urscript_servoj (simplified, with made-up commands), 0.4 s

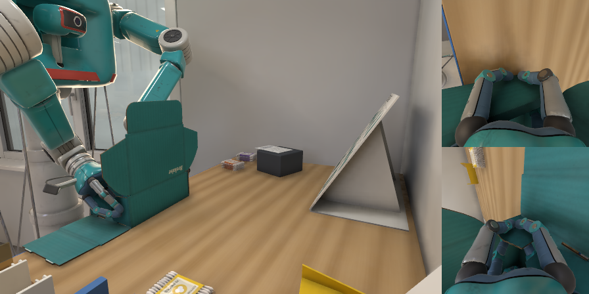R joints 61 12 -128 96 7 -94 14, 363 -132 818, 81 -13 -58, -29 77 -57, 3, tips 0 -9 123, 8 0 123, 0 8 123, -8 0 123. L joints 73 6 -121 81 44 -61 -25, 400 61 798, 44 13 -89, 71 55 43, 15, tips 0 15 120, 14 0 120, 0 -14 119, -13 0 119. Torso joints 591. Base. Camera 747 -558 1057, -33 92 -20, 94 33 -2
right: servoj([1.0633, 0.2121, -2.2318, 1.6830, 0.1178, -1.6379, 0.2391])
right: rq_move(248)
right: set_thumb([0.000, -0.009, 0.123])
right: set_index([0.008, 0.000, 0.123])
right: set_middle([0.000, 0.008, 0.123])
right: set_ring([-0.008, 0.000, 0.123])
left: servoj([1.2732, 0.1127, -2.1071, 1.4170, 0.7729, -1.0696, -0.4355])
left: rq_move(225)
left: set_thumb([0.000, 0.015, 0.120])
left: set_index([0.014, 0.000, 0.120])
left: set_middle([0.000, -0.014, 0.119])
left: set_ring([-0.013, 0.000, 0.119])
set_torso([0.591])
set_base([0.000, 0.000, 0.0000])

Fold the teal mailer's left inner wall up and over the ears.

right: servoj([1.1201, 0.2905, -2.1769, 1.7627, 0.2168, -1.4995, 0.1749])
right: rq_move(240)
right: set_thumb([0.000, -0.012, 0.122])
right: set_index([0.011, 0.000, 0.122])
right: set_middle([0.000, 0.010, 0.122])
right: set_ring([-0.011, 0.000, 0.122])
left: servoj([1.2623, 0.1039, -2.1135, 1.4078, 0.7527, -1.0743, -0.4200])
left: rq_move(255)
left: set_thumb([0.000, 0.008, 0.116])
left: set_index([0.003, 0.003, 0.114])
left: set_middle([0.002, -0.011, 0.118])
left: set_ring([-0.006, 0.003, 0.116])
